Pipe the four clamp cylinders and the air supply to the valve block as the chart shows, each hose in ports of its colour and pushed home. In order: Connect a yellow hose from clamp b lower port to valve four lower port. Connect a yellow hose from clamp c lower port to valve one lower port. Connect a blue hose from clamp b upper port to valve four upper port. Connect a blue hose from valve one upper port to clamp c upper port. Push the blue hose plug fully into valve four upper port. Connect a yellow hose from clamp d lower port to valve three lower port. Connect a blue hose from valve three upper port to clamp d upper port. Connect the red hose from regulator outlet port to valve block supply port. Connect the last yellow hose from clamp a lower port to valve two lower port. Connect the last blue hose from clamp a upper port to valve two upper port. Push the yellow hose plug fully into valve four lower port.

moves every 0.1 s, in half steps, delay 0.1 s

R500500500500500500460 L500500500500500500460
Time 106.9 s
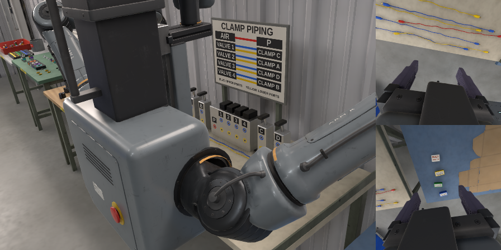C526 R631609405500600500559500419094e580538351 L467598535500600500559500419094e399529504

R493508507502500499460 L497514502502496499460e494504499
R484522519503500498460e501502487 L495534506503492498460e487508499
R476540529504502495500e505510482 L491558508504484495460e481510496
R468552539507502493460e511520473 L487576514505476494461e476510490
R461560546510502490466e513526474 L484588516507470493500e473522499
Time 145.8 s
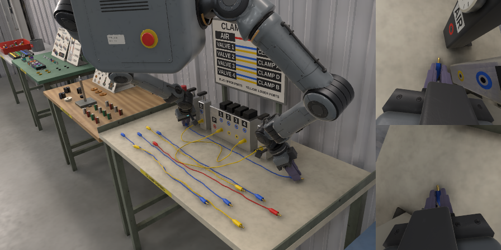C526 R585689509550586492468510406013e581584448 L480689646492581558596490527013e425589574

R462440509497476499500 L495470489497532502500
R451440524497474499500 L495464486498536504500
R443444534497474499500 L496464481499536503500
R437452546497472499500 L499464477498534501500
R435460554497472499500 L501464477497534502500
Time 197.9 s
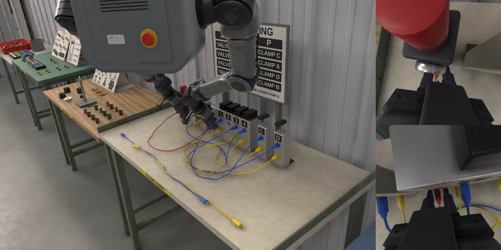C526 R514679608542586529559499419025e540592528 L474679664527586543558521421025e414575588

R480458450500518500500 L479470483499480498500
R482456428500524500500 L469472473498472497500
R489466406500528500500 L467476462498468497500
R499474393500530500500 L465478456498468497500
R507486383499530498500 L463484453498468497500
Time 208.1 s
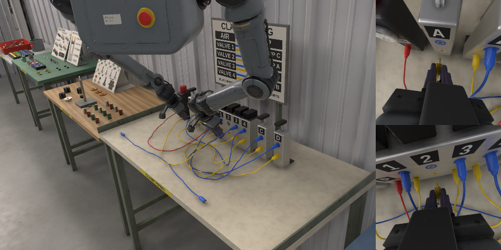C526 R521679583539588528558500419013e550590505 L480679640532583546558521422013e409566585

R500500500500500500500 L500500500
hold
hold
hold
hold
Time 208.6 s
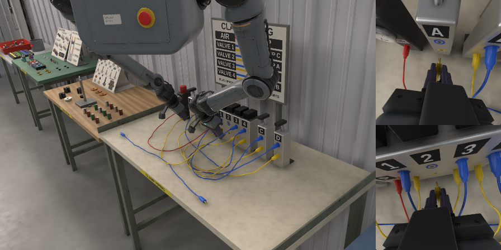C526 R521679583539588529559500419013e550590505 L480679640532583546558521421013e409566585

R513500508 L511502509498500501500
R527500518 L524502517497500502500
R531500520 L530498518
R523500516 L523498516
R521500512 L517500515
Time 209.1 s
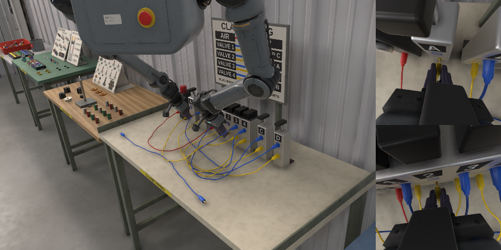C526 R525679586539588529559500419013e551589505 L485679643532584545558520421013e415567585

R526500516 L527494518
R534498521 L531492520
R536496521 L535488522
R534496521 L535486522
R527496515 L527488518
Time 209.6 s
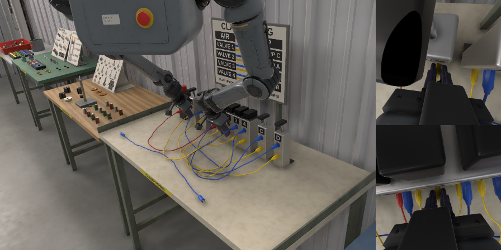C526 R528680588537589528560500420013e551589505 L487679645529585543558521421013e423567584

R517496510 L517492510
R508498504 L505496504
R507498503 L504496502e486496505
hold
R508498504501502497500
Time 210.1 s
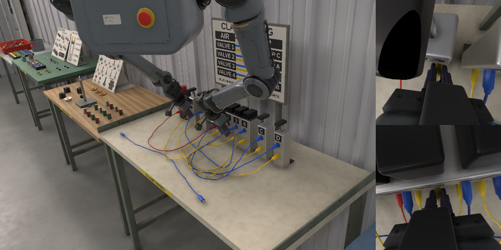C526 R528680588538588528560500420013e551589505 L487679645530584544558521421013e421567584

hold
hold
R507498503502502499515 L505496504501500497515
R507498503502502499512 L505496504501500497511
hold
L505496504502500499500
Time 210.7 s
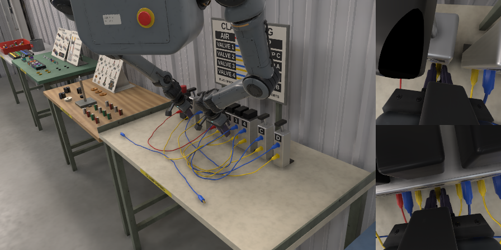C526 R528680588538588528559500419013e551589506 L487679645531584544558520421013e421567584

hold
hold
R502496499 L503498498
R494480492500506500500 L495484493499494498500
R485464479500514500500 L483468490499486498500
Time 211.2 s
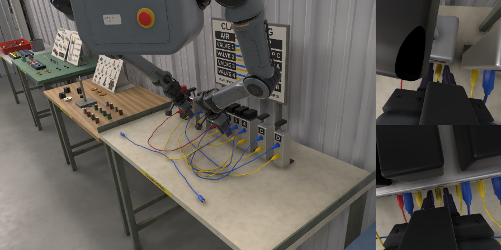C526 R529679588539588528558500419025e551589506 L488678645531584545558520421024e421567585

R476454461500524500500 L460458488499476498500
R470450446499532498500 L447454486496468498500
R467450431499538498500 L435454484495464496500
R466454419500538500500 L425456483497464495500e420480504
R467464406499538498500 L418464483498464497500
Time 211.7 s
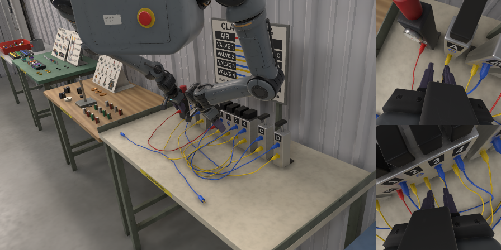C526 R521665574545588517534500406025e553590502 L475666642520584550578517440024e403562588

R467470403499538498500 L415470486498464497500
R469476402499538498500 L412478485497464495500
R471484401499538498500e505504482 L409484488497464495500
R470490399499540498500e501506477 L409490488498464497500
R471494398499538498500e499506477 L409494488498464497500
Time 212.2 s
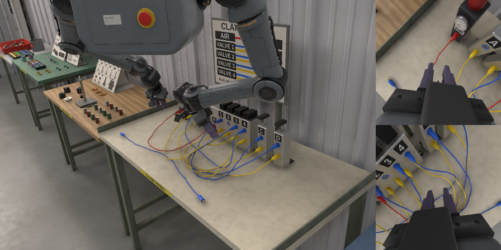C526 R513659548548588500499500400025e556590498 L451659638506585552594512469024e382558585

R471498398499538498500 L407500489498464497500
R471504398499538498500 L408504490499464496500e456490479
R471510398499538498500 L410510489499464496500e462490480
R474514399500538500500 L410518489499464496500e465496478
R475522401500536500500 L411526491499464496500e470500477
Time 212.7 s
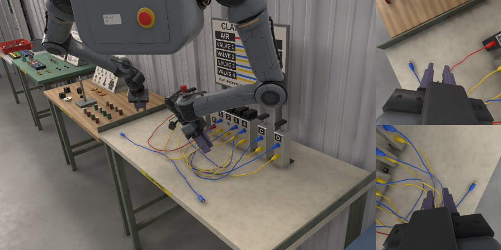C526 R505660520546587482464500407025e555592491 L426660635492586551600508503024e369556579

R474530402499536498500 L414532491501464494500e478504479
R475540408499538498500 L419542492501464494500
R475550415498538501500 L428552494501464494500
R482558432498536501500 L447560493502464496500
R485562450500536500500 L462560494501464497500
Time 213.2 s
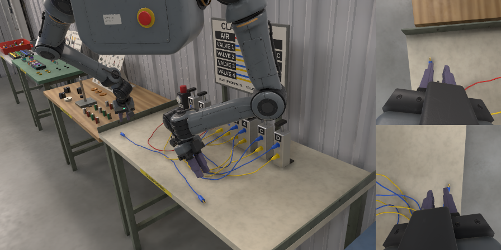C526 R498670494537587466433499426025e550594476 L404671633479586546593503537024e364558573

R491554472502534499500 L481550496502468496500
R495542486500528500500 L490538500502472496500
R499524496500516500500 L497520499501484497500
L500506500500494500500
hold
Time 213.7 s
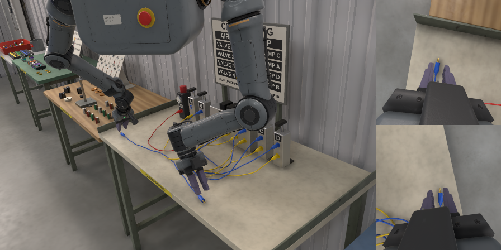C526 R496682488528586458417500444025e538596463 L400682632471587541582500558024e371567570

hold
R492518513501516502500 L499518498
R486538522501528502500 L497534499e525514505
R486538512500520500500 L500536500e528514505
R495528503 L499526503
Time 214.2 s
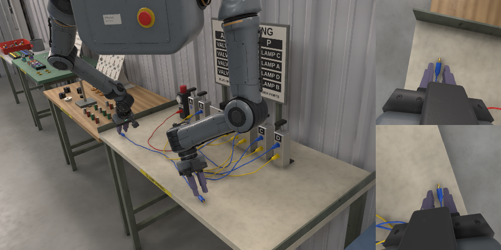C526 R494687491522587455411499455025e531596461 L399686632471586541581500558024e374569570

R500518500 L502518499
R502510499 L499512498
hold
hold
hold
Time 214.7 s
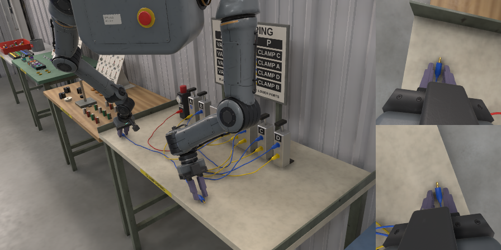C526 R494690492522587455410500456025e526596461 L399690632471586541581500558024e378571570

R500500500500500500475 L500500500500500500475
hold
hold
hold
hold
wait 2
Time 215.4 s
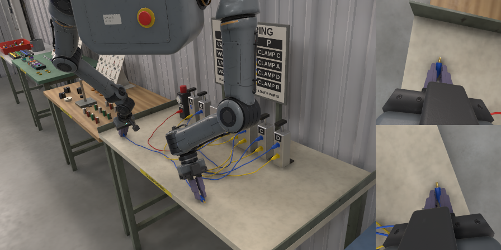C526 R494690492522587455410500456013e526596461 L399690632471586541581500558013e378571570

hold
R499490503500498500500 L500490500500502500500
R501472504500492500500 L503474501500508500500
R504454512500482500500 L507460503500518500500
R506442520500470500500 L514448503500526500500
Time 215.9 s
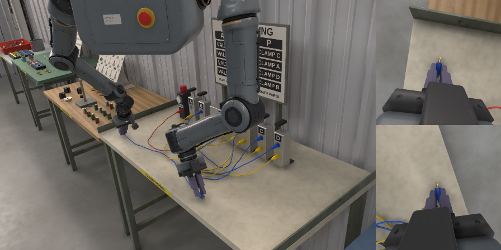C526 R494686492524587457412500452013e529596462 L400686632473586542584500554013e375569571

R512436531500464500500 L524440503500530500500
R515434543497464499500 L534436503500532500500e463456513
R518438558497462499500 L547440504500534500500
R519446570499462498500 L555446506500534500500
R519454574500462500500 L561454504500534500500
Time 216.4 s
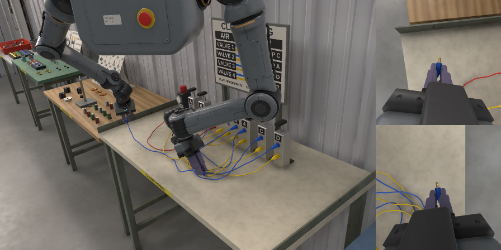C526 R498669504537587467434500425013e546596478 L409670633486586549596500527013e364558573

R520462578500462500500 L567460505500534500500
R521468580500462500500 L572466506500532500500
R521474583500464500500 L572472506500532500500e516490520
R522480585500464500500 L574476505500534500500
R523484586500462500500 L577480505500534500500
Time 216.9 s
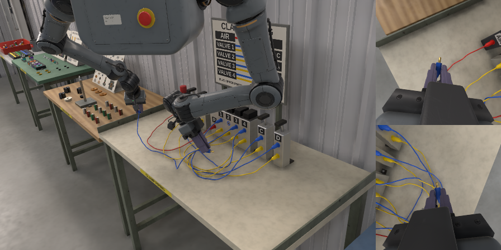C526 R503660524546587481461500408013e552593492 L426661634500586551600500499013e365554577

R525488585500462500500 L577486505499532498500
R524490588500464500500 L579490506499532498500
R521494587500464500500 L578494507500534500500
R521498587500462500500 L579498506500534500500e543502524
R525502585503462501500 L579502506500532500500e547502526
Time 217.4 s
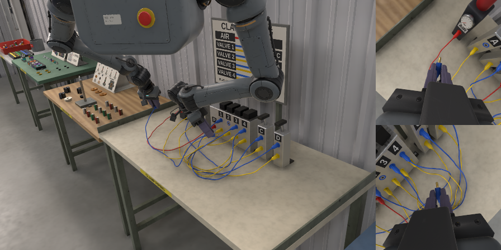C526 R510657550550587499499499400013e554590500 L450657636518586547593500464013e373555582

R525506585503462501500 L576506508500532500500
R525512582500464500500 L575512507500534500500
R523514583500464500500 L576516508500534500500
R524520578501462502500 L570522510500532500500
R525526568501462502500 L560526510500532500500
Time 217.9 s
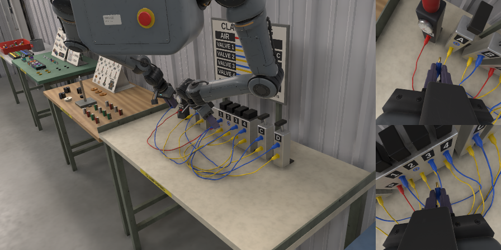C526 R517660573547587517534500406013e554589504 L471660638532586539577500437013e387557587

R520530550501464502500 L545528508500532500500
R514528534501466502500 L530524508500528500500
R511520516500476500500 L516518506500520500500e531498506
R503510505 L506508501500510500500
hold
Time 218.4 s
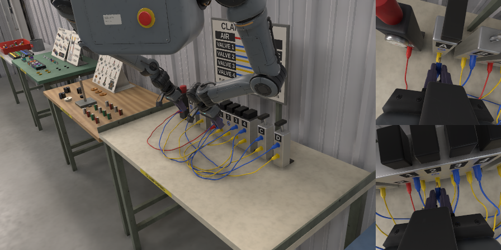C526 R521666583540587529559500419013e556588504 L480667640540586530559500420013e400560589

hold
R502500499500500500500
R502500499
R508500504 L508500504
R521500512 L520502515501500497500
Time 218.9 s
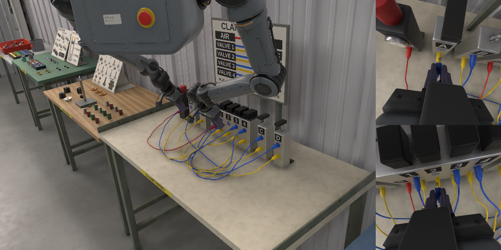C526 R521667584540587529559500419013e556588504 L480667640540586530559500419013e400559590

R530498518501500502500 L530500518
R526498516 L523500516502500499500
R521500512 L519498514
R525500515 L524494517
R532498519 L532492522
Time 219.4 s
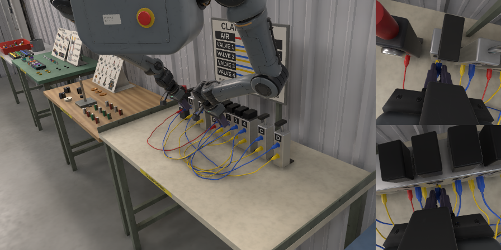C526 R527667587539587530560501420013e557588503 L485667644541586530559500419013e407560590

R535498519 L535488522
R536498521 L536486524
R530496516
R523496513 L525488515
R512498506 L513494508
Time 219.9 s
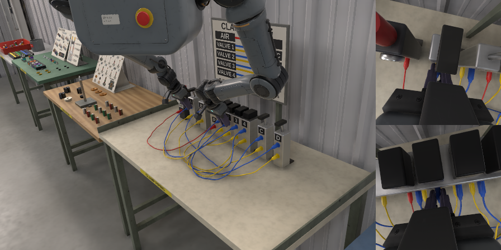C526 R528667589537588529560501420013e557588502 L487667645539587529559500419013e413560590

R507498503 L508496504
L508496504
hold
hold
R509498503501502497514 L508496504502500496514
R508498502501502497512 L508496504502500496512
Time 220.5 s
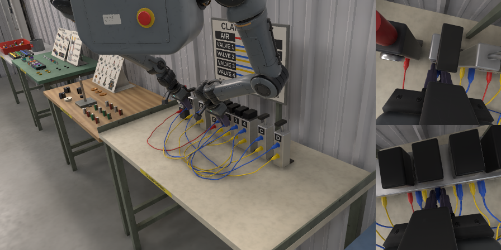C526 R528667589538587530560501420013e557588503 L487667645541586530559500419013e410561590

hold
hold
hold
L504500499500500500500
R491492494 L493492493
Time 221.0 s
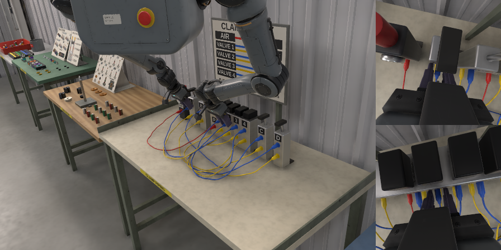C526 R529667589539587530559501419025e557588503 L488666645542586531559500419025e410561589

R475478481 L476480480
R452464465 L450466466e418474508
R436448457 L435450455e399462504
R434436453 L433436452e394456498
R437432454 L438432453e401454490
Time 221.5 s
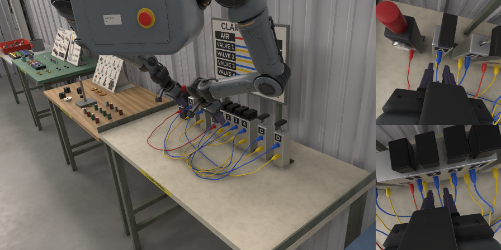C526 R520659582540587530559501419025e559587503 L479659639541586531559501420025e394555591

R448440460499500498540 L448440460499500498540e420460490
R461452471499500498540 L461452471500500500540
R477468484500500500540 L478470481500500500540
R493486493500500500540 L492486491500500500540
R501498497499500498540 L499498498498500501527
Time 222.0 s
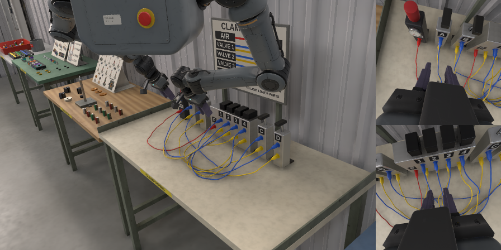C526 R508645573540587530559501420025e560585507 L466645630541585531560501420035e374546588

R500500500500500500530
hold
hold
hold
hold
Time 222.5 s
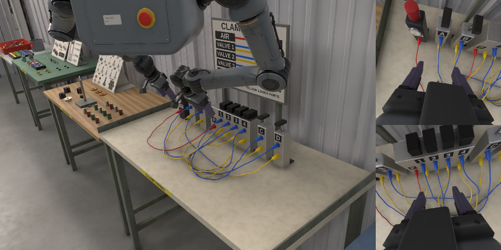C526 R507644572540587530559501420070e561585507 L466644629541586531560500420070e374546588

hold
R519508485500500500460
R540516470
R558526458
R568536453
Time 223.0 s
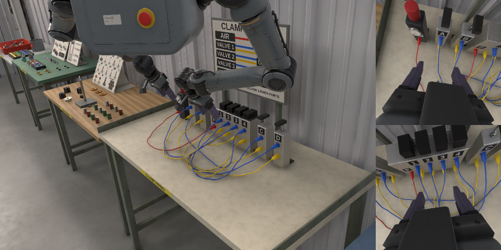C526 R513646568540587530559501420070e565584504 L466644629541586531560500420070e374546588

R571544456
R568546465499500498500
R550542480 L500500500
R531536496
R516522501
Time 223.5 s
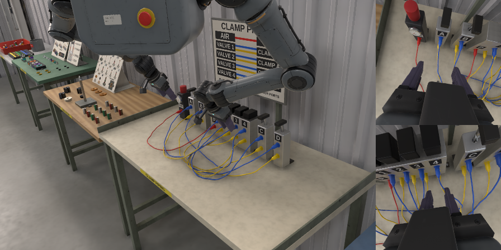C526 R530658559540587530559500420030e576581493 L466644629541586531560500420070e374546588

hold
hold
hold
R514510510
R529526521
R536550524e487508492
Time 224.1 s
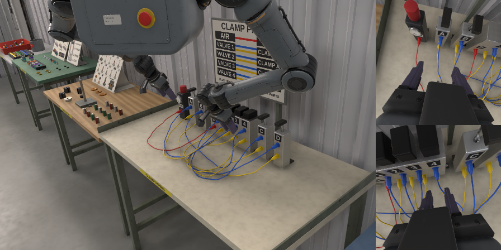C526 R532661560540587530559500420030e576582491 L466644629541586531560500420070e374546588

R533568523e481512501
R528574522e475514505
R520568515e474516508
R513550508
R509530506
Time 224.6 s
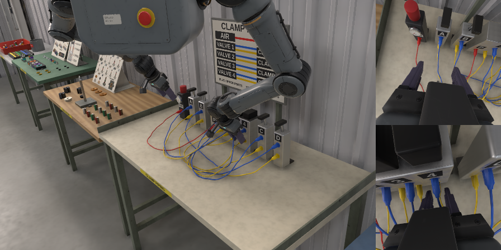C526 R540678566540587529559500419030e570585491 L466644629541586531560500420070e375546588

R502512503
hold
R500500500
R502500499500500500470
R500500500
hold
